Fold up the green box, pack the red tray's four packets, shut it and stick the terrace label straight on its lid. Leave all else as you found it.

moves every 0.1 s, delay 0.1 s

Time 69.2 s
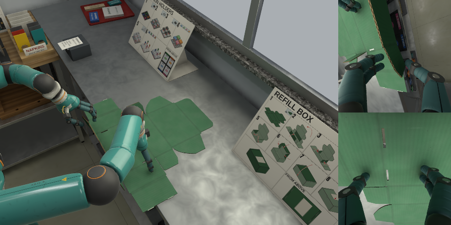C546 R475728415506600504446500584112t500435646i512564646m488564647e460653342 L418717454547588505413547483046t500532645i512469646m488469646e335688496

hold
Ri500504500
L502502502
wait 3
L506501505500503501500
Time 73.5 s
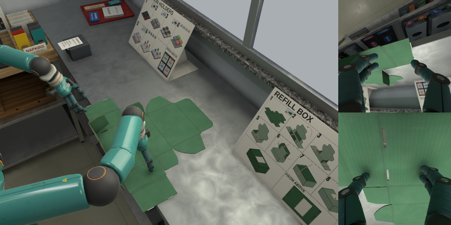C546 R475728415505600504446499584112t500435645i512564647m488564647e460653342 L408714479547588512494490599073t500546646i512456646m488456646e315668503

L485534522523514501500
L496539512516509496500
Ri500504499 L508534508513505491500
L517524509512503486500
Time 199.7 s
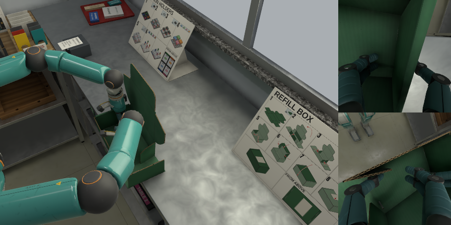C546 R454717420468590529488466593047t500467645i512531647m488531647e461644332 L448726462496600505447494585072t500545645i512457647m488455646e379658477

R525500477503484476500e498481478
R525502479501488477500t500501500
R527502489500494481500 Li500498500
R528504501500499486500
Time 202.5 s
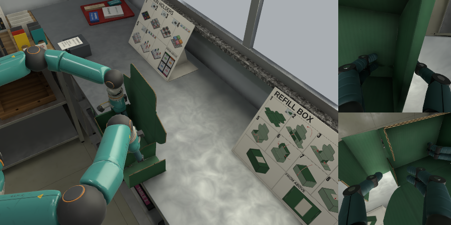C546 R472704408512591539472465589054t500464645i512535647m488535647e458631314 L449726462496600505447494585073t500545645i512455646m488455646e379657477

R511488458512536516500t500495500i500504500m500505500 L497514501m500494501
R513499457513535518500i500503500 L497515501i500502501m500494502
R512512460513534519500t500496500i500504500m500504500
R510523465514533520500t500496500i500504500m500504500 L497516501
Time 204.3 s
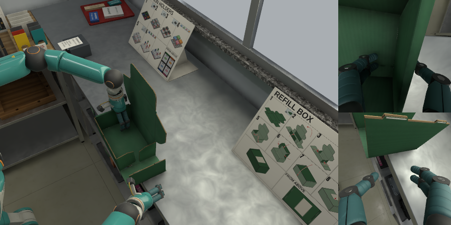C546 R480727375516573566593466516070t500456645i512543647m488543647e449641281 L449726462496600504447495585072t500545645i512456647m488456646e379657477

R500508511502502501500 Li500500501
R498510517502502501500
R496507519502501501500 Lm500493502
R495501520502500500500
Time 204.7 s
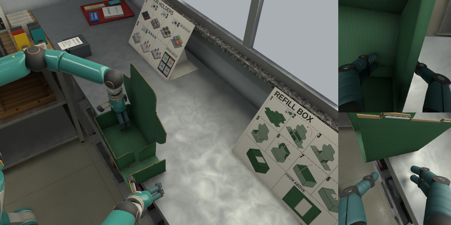C546 R480730379516572567593467513070t500456645i512543647m488543647e451642284 L449726462496600504447494585072t500545645i512456646m488456646e379657477

R496493517502498499500
R498486513501496497500e501492506
R499481510501494496500 Li500500501m500492502
R499479511502492496500
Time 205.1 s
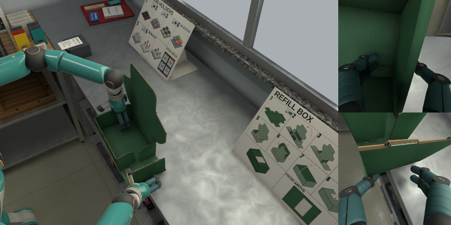C546 R478727386516570569592465515070t500456645i512543647m488543647e453643287 L449726462496600504447494585072t500545645i512456646m488456646e379657477

R499480513502492496500e499491501
R499480515501492496500 Lm500492502
R497483515501491495500t500501501m500499500
R496484518501489492500
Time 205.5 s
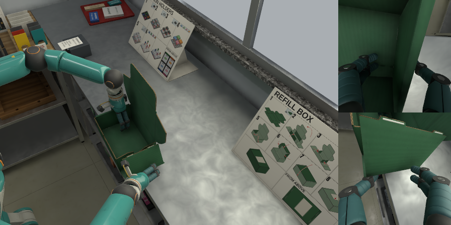C546 R476719390511568572588459525071t500455645i512543647m488543647e452639288 L449726462496600504447494585072t500545645i512456647m488456646e379657477

R493488519500488490500t500502500i500499500 Lm500492502
R491490520499487487500t500507499i500495499m500496499
R489493519499485485500t500510499i500492499m500493499
R488496518499483484500t500514498i500489499m500489499
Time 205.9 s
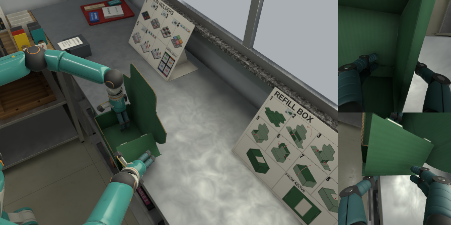C546 R473713398509567574575446540068t500456646i512542647m488542647e454638291 L449726462496600504447494585072t500545645i512456647m488456647e379657477

R489499517498481484500t500512499i500491500
R490501515497480485500t500513498i500490499m500489499
R492501513497483487500t500510499i500492499m500492499
R494502509498487491500t500497501i500502501m500501501
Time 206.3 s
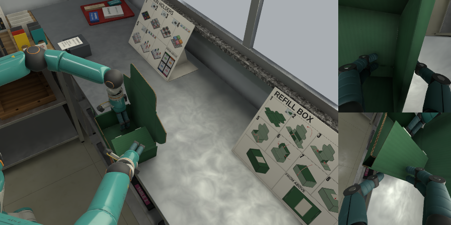C546 R468711404504567574546433558045t500469644i512530646m488531646e456638296 L449726462496600504447494585072t500545645i512456647m488456647e379657477

R497501506499492495500t500493502
R500502503499497498500t500491502m500505501
R501502501
Rt500497501
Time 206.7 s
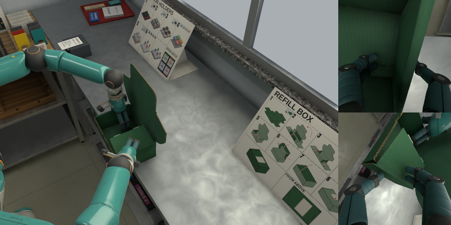C546 R466711407500569573532431565048t500466645i512531647m488531647e456639298 L449726462496600504447495585072t500545645i512456647m488456647e379657477

hold
hold
R501502501501498496500t500502499i500498500m500498500e500497503
R502503501501495491500t500507498i500495499m500496499
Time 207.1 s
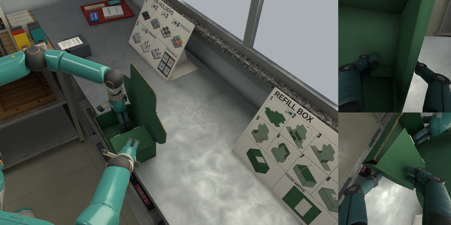C546 R466711406500569572532431565052t500464646i512532647m488532647e456638298 L449726462496600504447495585072t500545645i512456647m488456647e379657477

R503504501501491484500t500512497i500492498m500492498
R503506501501488479500m500493499 Lm500492501
R503506501500489479500t500502500i500498500m500499500
R503506501499491482500t500501500i500496500m500498500
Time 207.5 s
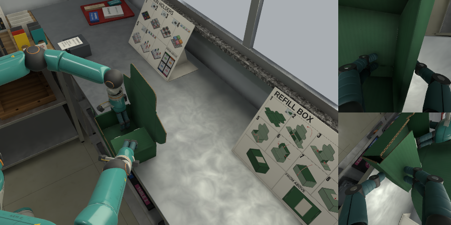C546 R466713406506567574508426567037t500472644i512527645m488526645e456638298 L449726462496600504447495585072t500545645i512456647m488456647e379657477

R502507502498495488500t500502500m500498500
R501506503497498494500t500503500
R501506504492496495500
R502507506486493494500i500496500
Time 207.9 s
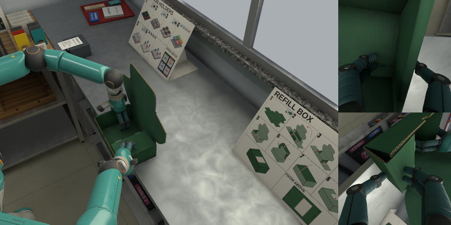C546 R467714407513567574488427568034t500474644i512527646m488524645e457642298 L449726462496600504447494585073t500545645i512456647m488455647e379657477

R503508509477487490500t500497501i500499501m500503501
R504509511471483488500t500498501i500499500m500501501
R505510509471485488500t500503500i500494499m500496500
R504512506474489490500
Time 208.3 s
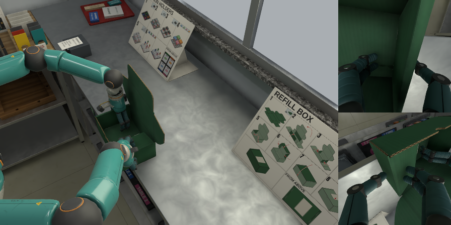C546 R467714410511582556466451580040t500473645i512533647m488527646e458631312 L449726462496600504447494584073t500545645i512455647m488455646e379657477

R505516502479495490500e497491541
R505518500483499490500e496493536 Li500501500
R505509501488501490500t500502500i500495500m500496500e495492527
R504506499491501492500t500502500i500496500e495493522
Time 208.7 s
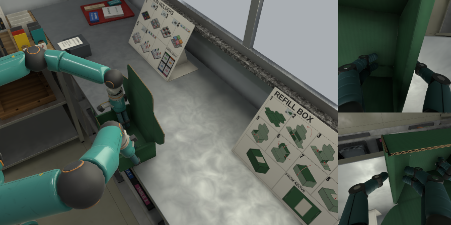C546 R468719411519593531452481586032t500477644i512528646m488524646e457627329 L449726462496600504447495585073t500545645i512456646m488455646e379657477

R503506498493501494500t500502500i500496500m500496500e496495516 Lm500493502
R503505499495501496500t500503500i500496500m500496500
Rt500504499i500495499m500495499
R502502499498500499500t500504499i500495499m500495499
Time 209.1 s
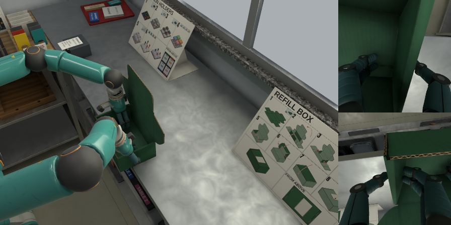C546 R469720411528593522452494587027t500480644i512525646m488522646e456625336 L449726462497600504447495585073t500545645i512455646m488455646e379657477

R502502499t500505499i500494499m500494499 Li500501501
Rt500505499i500494499m500493499
R501501501500500500500t500505499i500493499m500493499 L501501501500500500500
Rt500506498i500493499m500492498
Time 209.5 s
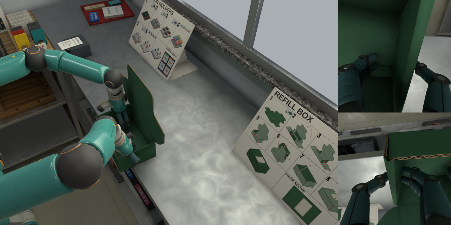C546 R469720410529593521451496587019t500484644i512522645m488519646e455624336 L449726462497600504447495585073t500545645i512456646m488455646e379657477

Rt500507498i500493499m500492498 Lm500496501
Rt500509497i500493499m500492498 L500502499m500503499
Rt500510496i500492498m500491497 Li500500499m500504499
Rt500509497 Lm500505498
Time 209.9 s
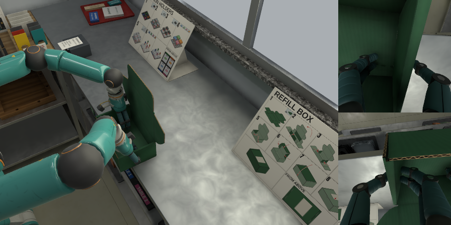C546 R469720411530593521451496587017t500484644i512520646m488517646e455624336 L449726462497600504447496585075t500545645i512456647m488451648e378657478

Rt500504499i500497499m500495499 Lm500505499
Rt500502500i500498500m500496500 Li500499500m500505499
Rm500497500
Rt500502500i500499500m500498500 Lm500503500
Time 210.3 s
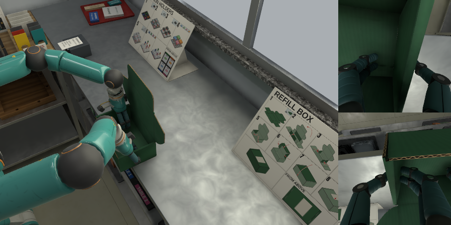C546 R469720411529593521451496587018t500484644i512520646m488517646e455624336 L449726462497600504447495585072t500545645i512456646m488455646e379657477

Rt500501500 Lm500500501
Rm500498499
R501502499499500500500i500500499 L500502500
R501502497497501499500t500500499m500499500 L500504500m500498500
R501502496496501498500t500504498i500498499m500497499 L500506500
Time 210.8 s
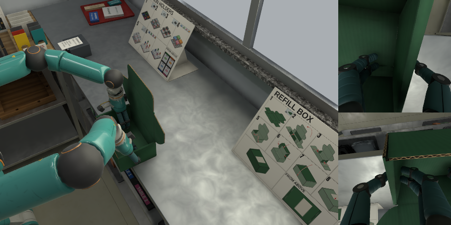C546 R469720411530593520451496587019t500483645i512521646m488518647e455624336 L449726462497600504447495585072t500545645i512456646m488457647e379657477

Rt500509496i500492498m500491497 L500508500
Rt500515494i500486496m500485495 L499509501
Rt500519491i500481493m500481492 Lm500497501
Ri500482494 Li500500501
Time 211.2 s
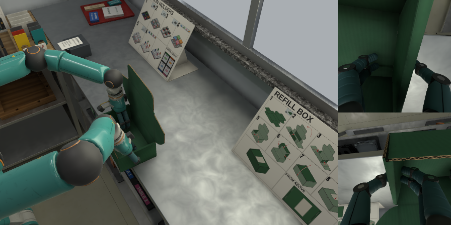C546 R469720410531593518452499588017t500486644i512521646m488518647e455624338 L449726462498600503447496585072t500545645i512456646m488457646e378657477

Rm500481492
Ri500482494 Lm500497501
R501502498501500501500m500481493 L500508500
R501501498507499504500 Lm500496501
